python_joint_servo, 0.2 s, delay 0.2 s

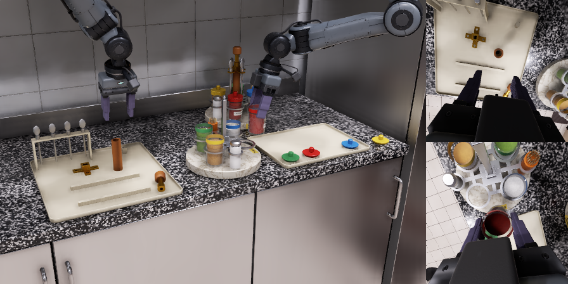R joints -19 21 -38 106 -31 -63 -10, 195 -46 1002, 4 26 -97, 99 -14 0, 53. L joints 8 76 -67 114 -23 -37 99, 252 375 1041, 21 0 -98, 0 -100 0, 59. Torso joints 776. Base. Camera -1056 720 1522, 83 -41 -39, -44 -90 1
right.servo_j([-0.328, 0.369, -0.656, 1.857, -0.547, -1.104, -0.168])
right.gripper.move(0.053)
left.servo_j([0.138, 1.325, -1.167, 1.997, -0.405, -0.643, 1.721])
left.gripper.move(0.059)
torso.move(0.776)
base.move(0.000, 0.000, 0.000)

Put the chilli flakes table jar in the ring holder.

right.servo_j([-0.243, 0.318, -0.850, 1.792, -0.523, -1.151, -0.267])
right.gripper.move(0.043)
left.servo_j([0.138, 1.325, -1.168, 1.997, -0.405, -0.642, 1.720])
